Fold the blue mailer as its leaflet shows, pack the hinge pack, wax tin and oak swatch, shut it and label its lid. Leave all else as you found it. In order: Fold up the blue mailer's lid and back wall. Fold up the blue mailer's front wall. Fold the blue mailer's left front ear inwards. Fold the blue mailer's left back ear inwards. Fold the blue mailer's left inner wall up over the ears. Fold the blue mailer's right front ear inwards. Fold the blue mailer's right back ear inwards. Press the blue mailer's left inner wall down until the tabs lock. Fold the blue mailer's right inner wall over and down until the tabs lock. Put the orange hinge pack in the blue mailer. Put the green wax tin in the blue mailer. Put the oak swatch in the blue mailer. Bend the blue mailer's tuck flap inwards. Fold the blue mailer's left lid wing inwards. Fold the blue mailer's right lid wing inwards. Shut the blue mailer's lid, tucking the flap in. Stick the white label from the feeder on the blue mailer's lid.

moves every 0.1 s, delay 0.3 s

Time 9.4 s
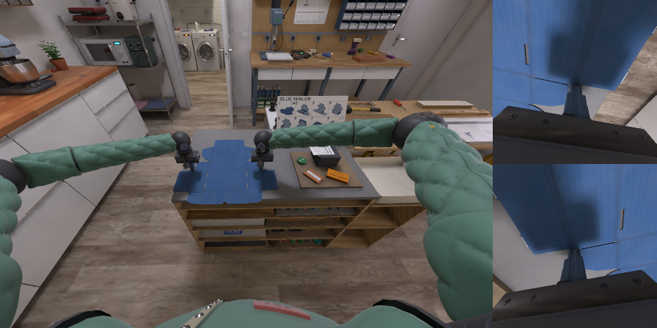C545 R519666405501599514400502498000e627568348 L425666402500599514400500497000e337580311

R498489497500502501540 L495490501499501499500
R491481488503508502540 L497485516496501493500
R481477476507515503540 L497482530493501487500
R474479471510518502540 L498484536493501484500
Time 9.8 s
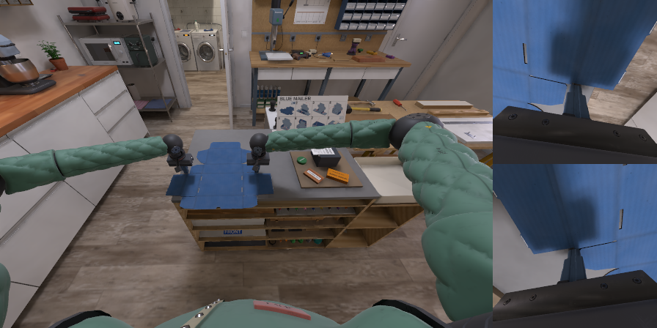C545 R514665399500599514400500498000e626569349 L419665397500599514400500497000e331577305

R471483470511517500540 L500487539494501482500
R470491470513515498540 L506492540495501481500e521514522
R471498472515514496530 L512497541497501481500e525517524
R470502471517513495500 L516501544500500481500
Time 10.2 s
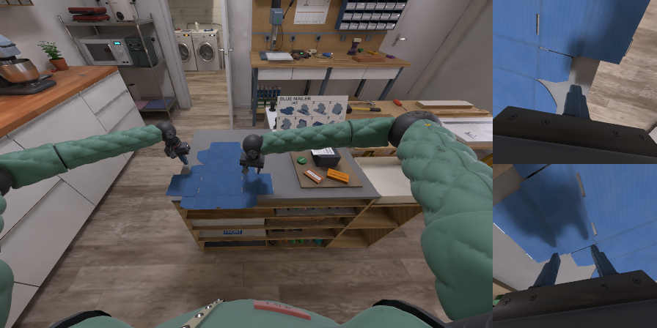C545 R505656390501597525402496519068e624568350 L417659410520598505402520498000e332577307

R469503471517513494500 L518504544501500482500
R470503471517512493500 L520506542501500482500
R469502471517512493500e427505517 L520505543501499481500
R470503471516512493500e423497515 L519505543501499482500
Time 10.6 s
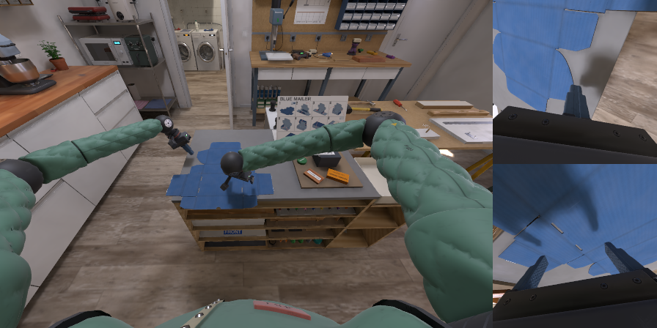C546 R492656377514588545408495538108e608572357 L422659429547588501412547498000e341584315

R471502471516512494500e426506508 L518504540501500483500
R473502472516511494500e431513502 L514503525501500489500
R476501475514510494500e431501500
R480500479511508495500e435485500 L502497500
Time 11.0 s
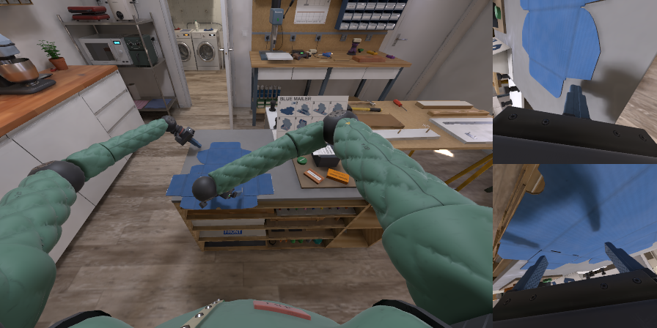C546 R479658365532572561415493553108e578574363 L431661448570572501428570498000e357596325

R489499488506505498500e463485500 L500497498
Re491495500
L503498500500500500500
hold
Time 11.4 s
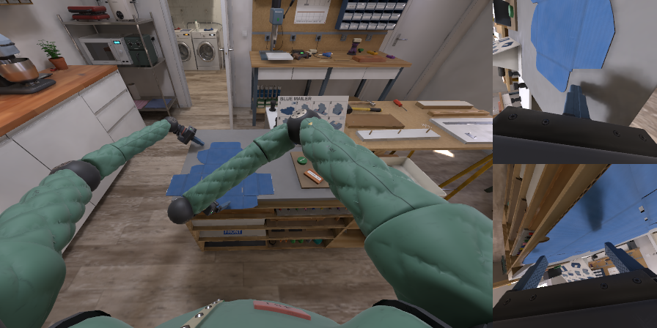C546 R469659356546557568422488562108e549573364 L433662453574567502433574498000e365599329

hold
L499498498
hold
R500499498 L500497497
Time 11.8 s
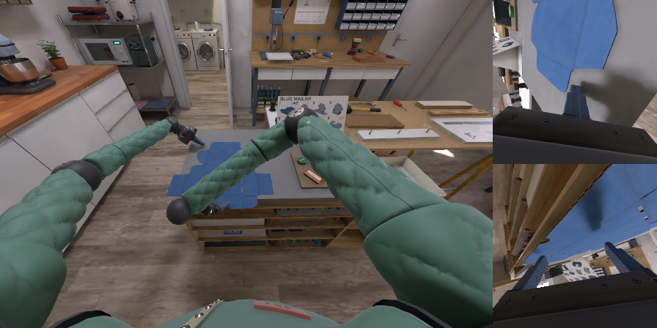C546 R469659356546557568423488563108e546572364 L433662453574567501433574498000e365600330

L500497497
hold
hold
hold
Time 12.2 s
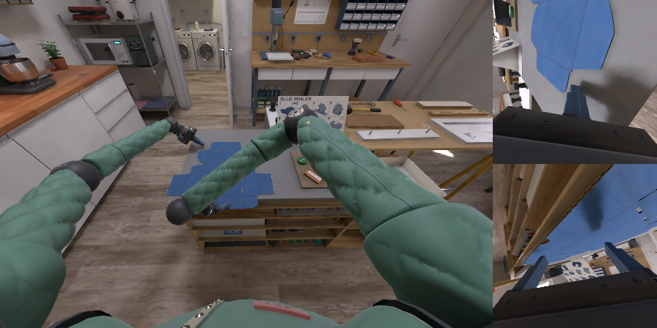C546 R469659355546557568423488562108e547572364 L433662452574567502433574498000e365600329

R503502499e498498500 L505499499
R505505500501500501500e498494501 L508499499
R504506500502500503500e496491501 L509499499
R502505499503500503500e492492500 L508499499
R501503498503500503500e492492500 L511498499
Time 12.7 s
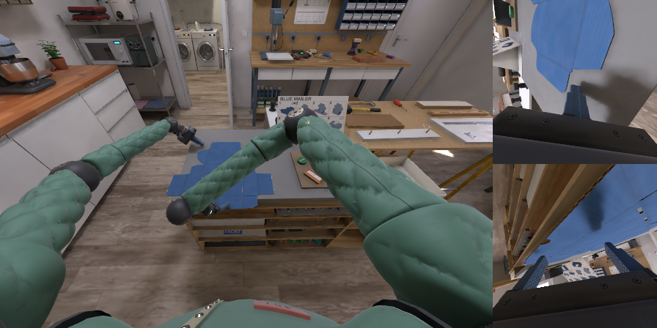C546 R469660355546557568423488562108e546572364 L433662452574567502433574498000e365600329

R501504498503500503500e493494500 L516498499
R501502500502500503500 L524498500
R501501500500500501500 L529494500
R501501500497500498500e491491500 L520476495e505493506
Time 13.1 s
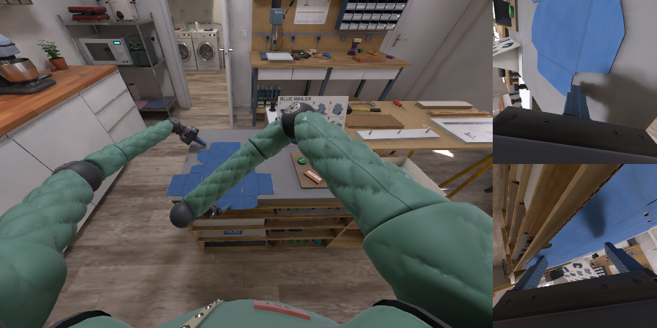C546 R470662356544556570423483562108e543568364 L437663452574567501433574498000e366600330

R501501500495500495500e481480499 L506456490e490483500
R500500499495499493500e478478498 L498445485e483481496
R500501499494500492500 L500447480e482483493
R500502500494500493500 L502450475e481485491
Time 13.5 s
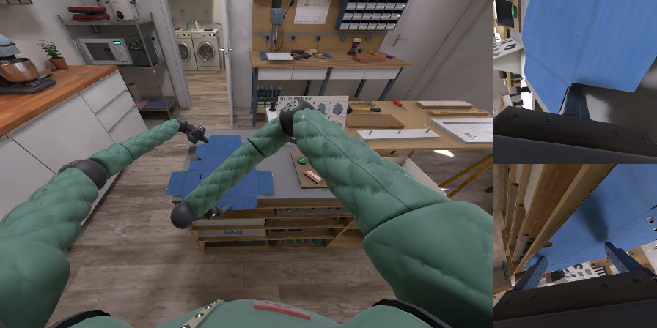C546 R470663355544557570423483562108e540565364 L447659452574567501433574498000e367599331

R502504501493500493500 L503454471e479485488
R502505501493500493500 L502457466e476486483
R502507500494500494500 L502462462e477489482
L502467457e476490479
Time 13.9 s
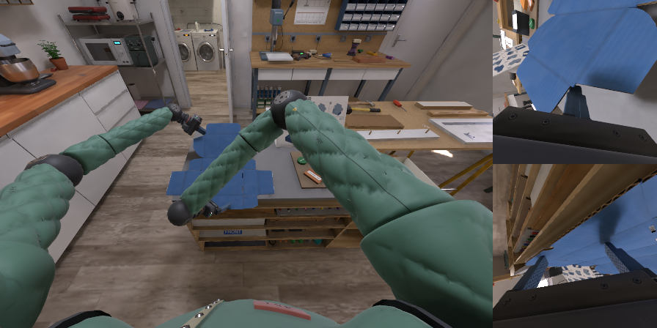C545 R470663356550557566422496562108e535558364 L447637444574567502433574498000e356590327

L502472454e475491476
L502478450e475492474
L502486448
L502495447
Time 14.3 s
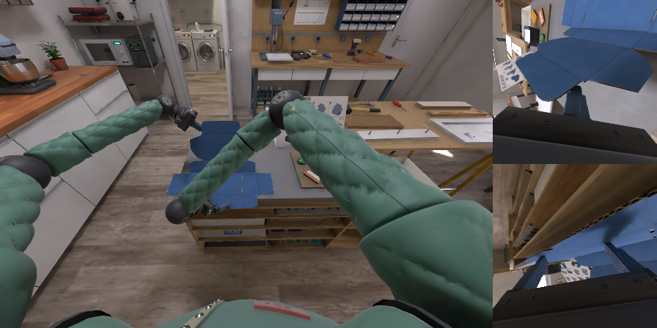C545 R469664357552556564422502562108e533558364 L447621428574567502433574498000e343583318

L501503448498500500500
L499513450495500500500e483503473
L498522453493501499500e487504477
L498532463492501499500e492509483
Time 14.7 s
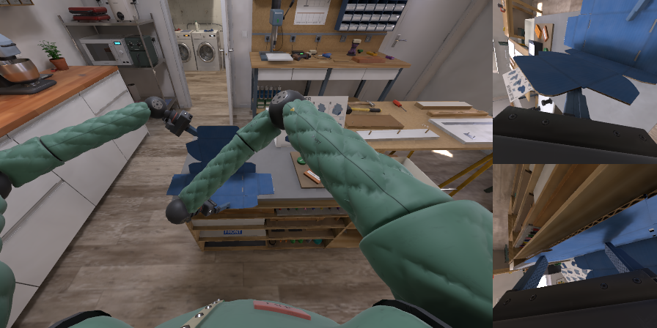C545 R469664357552556564422501562108e533558364 L448615406574567502433574498000e332580304

L499541472492500500500e498514490
L500547484493500501500e504519498
L501550494494501501500e509521505
L502550502496501502500e512520511
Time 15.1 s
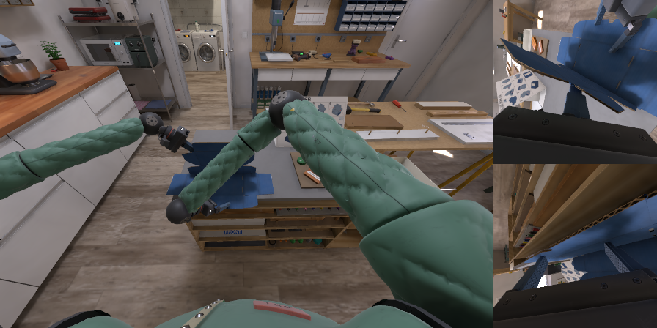C545 R469664357552556564422501563108e533559365 L447625388575566496433574492000e325581294

L502546506498501504500
L502535505500501505500
L501525502500500504500
L500516500501500503500
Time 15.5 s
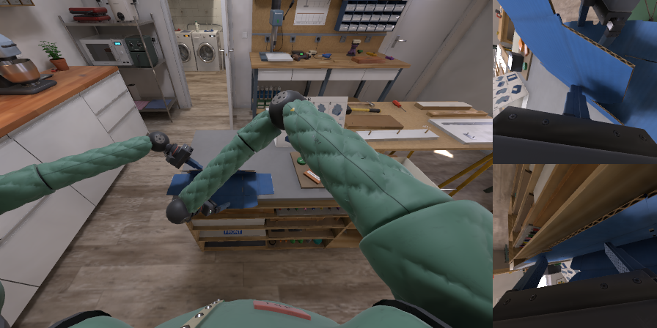C545 R469664357552556564422501563108e533559364 L447646384574567490432572486000e327588294

hold
hold
hold
L501506500
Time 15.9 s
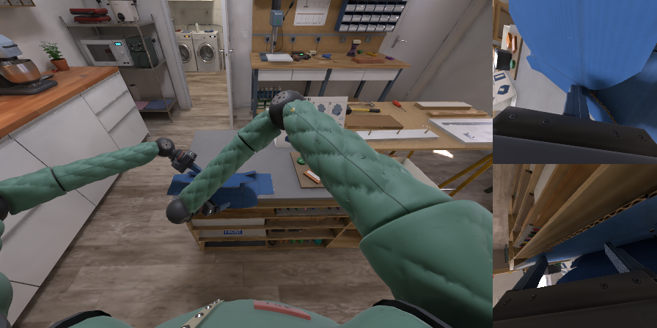C545 R469664358552556564422502562108e533559365 L447655386571570489430570486000e330591297

hold
hold
hold
L501504500
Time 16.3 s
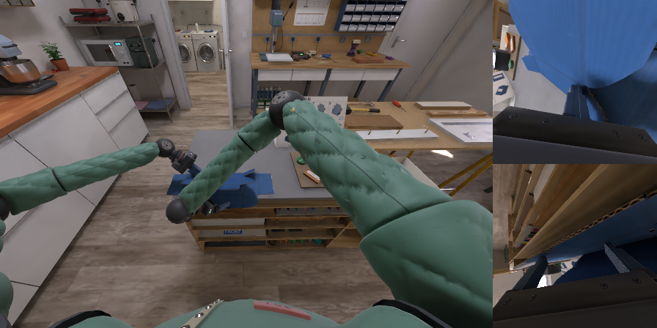C545 R469664358552556564422501562108e533559365 L447656386571570488429569486000e330592297

hold
hold
hold
hold
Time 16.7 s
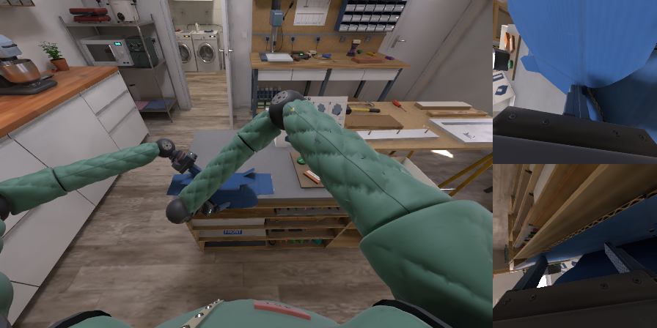C545 R469664358552556564422501562108e533559365 L447656386571570488429569486000e330592297

L499496508502500500500
L496489516503500499500
L494488521503500498500
L494488524501500498500
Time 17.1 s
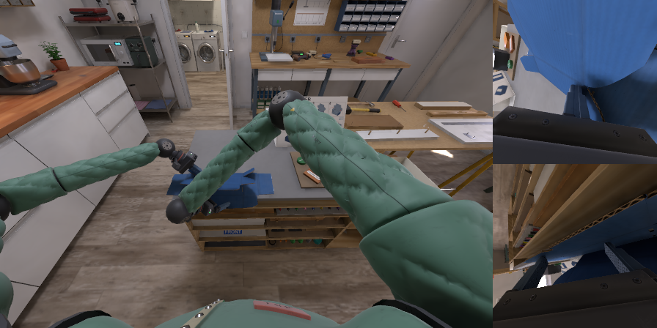C545 R469664358552556564422501562108e533559365 L447657386570570488429569486000e330592297

L491494526499499498500e510503513
L487499529499499497500e512504515
L478504531
L470505532501500500500
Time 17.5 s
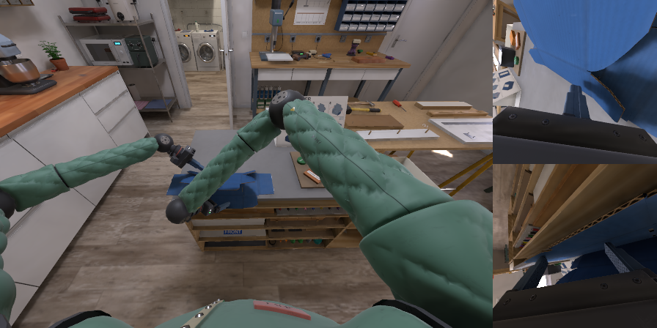C545 R469663357552556564422501562108e533558364 L444653394573568490431571488000e332592299

L462505521505500502500
R503504499 L456503509508500503500
R504495498495501499500 L459502494510500503500e484495479
R505485497496501501462e508489502 L470501480510500504500e480491474
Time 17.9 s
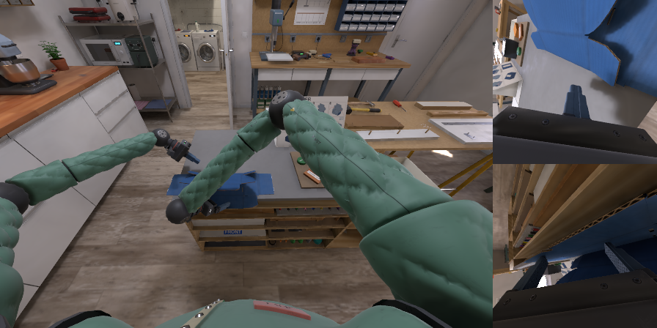C545 R469664357552556564422501562108e533559364 L435655407574566490433573487000e335593304

R506483495497502506500e508480502 L484498466509500505500e478489468
R507488492498504511500e510479502 L495496454507500505500e478488465
R507494491499505515500e519490503 L502497449506500505500e480487466
R507498491500505517500e527503504 L504498451506500504500
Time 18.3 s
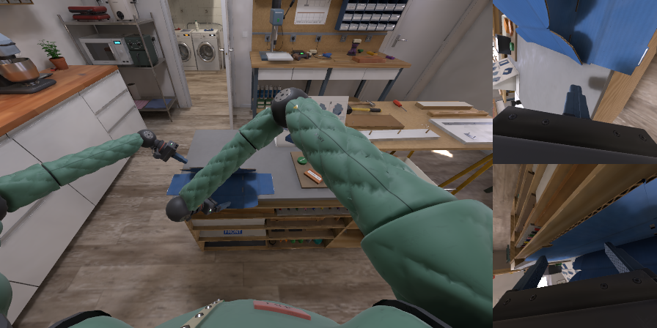C545 R470661356552558562422502563105e536555364 L418656405571570499430571496000e329590293

R508500492500505518500e533509505 L513500458505500504500
R508501492499505518500e534510504 L524501469503500503500
R508501492499506518500 L537501482500500502500
R507501492500506518500 L547503491499500502500
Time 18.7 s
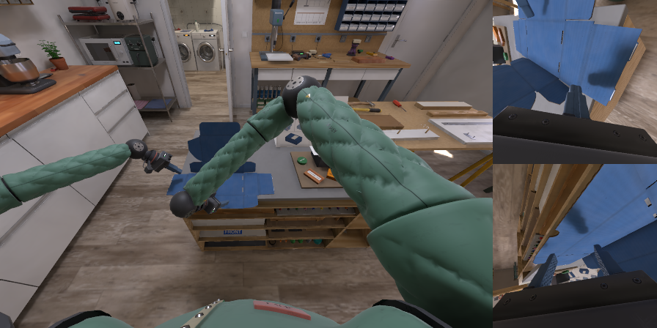C545 R473658354543569558428487568070e544550366 L417655386566575507425566504000e318583277

R507500492500505518500e540520500 L553502495499500502500
R507499492500505518500e542525498 L552502496499500501500
R507499491500505518500e541521497 L552503496498500501500
R507499491500505518500 L553505496498500501500
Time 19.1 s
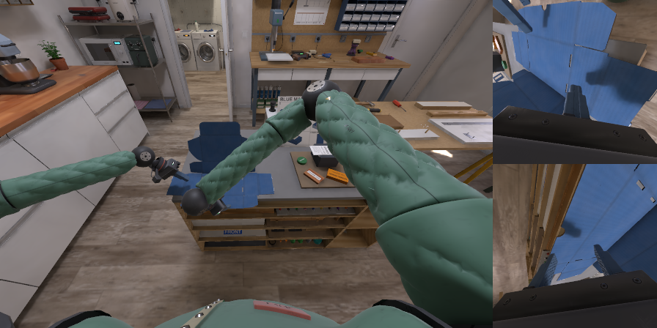C545 R476658350527579555440470574070e560553367 L432657377563577508422563505000e319584278

R507499492500505517500 L551507497
R507499492500505518500 L547510496499500500500
R506498492500506518500 L530509497
R506498491500505518500 L511507499499500500500e509506510
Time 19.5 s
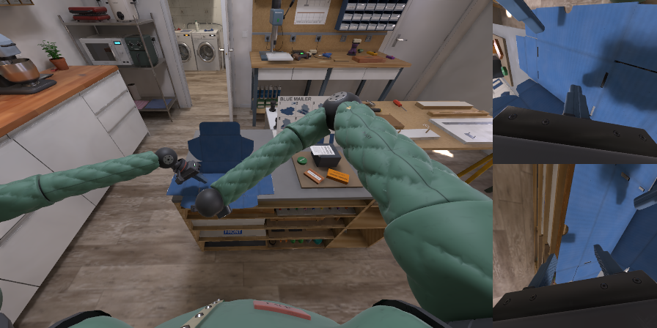C545 R478658347509584553456456578070e577562366 L454659375562579506421562503000e326590291

R506498492500505517500 L500506499
R507499493500505517500 L500505499
R507500494500505516500 L500506499
R506503497500504515500e532517486 L501506499
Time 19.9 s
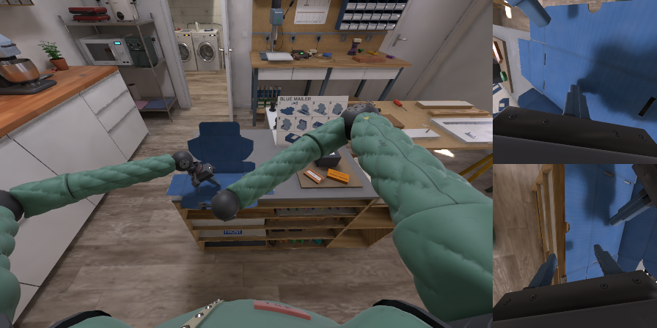C545 R480658343491584553475446581070e593569362 L466663374562579505421561502000e333596298

R504511504500503511500 L501506499
R502516510501501506500
R501512508
R501503503500500501500
